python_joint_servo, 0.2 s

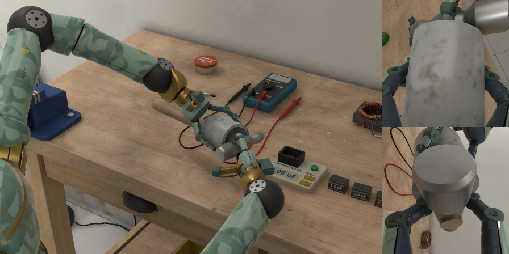R joints 67 -13 -43 51 107 -50 -69, 476 244 1020, -1 100 -3, 0 3 100, 11, tips 0 -10 95, 0 12 96. L joints -14 125 -4 103 16 26 147, 461 284 1020, 64 -55 -54, -77 -47 -43, 57, tips 0 35 96, 0 -33 97. Torso joints 328. Camera 233 -713 1691, 14 83 -54, 98 -18 -3
right.servo_j([1.168, -0.230, -0.748, 0.887, 1.871, -0.871, -1.208])
right.gripper.move(0.011)
right.move_thumb(0.000, -0.010, 0.095)
right.move_index(0.000, 0.012, 0.096)
left.servo_j([-0.240, 2.186, -0.069, 1.800, 0.284, 0.457, 2.559])
left.gripper.move(0.057)
left.move_thumb(0.000, 0.035, 0.096)
left.move_index(0.000, -0.033, 0.097)
torso.move(0.328)

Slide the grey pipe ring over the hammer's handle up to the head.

right.servo_j([1.179, -0.216, -0.791, 0.889, 1.925, -0.847, -1.219])
right.gripper.move(0.000)
right.move_thumb(0.000, 0.017, 0.076)
right.move_index(0.000, -0.026, 0.056)
left.servo_j([-0.249, 2.189, -0.057, 1.804, 0.288, 0.447, 2.559])
left.gripper.move(0.042)
left.move_thumb(0.000, -0.003, 0.084)
left.move_index(0.000, 0.017, 0.070)
torso.move(0.329)
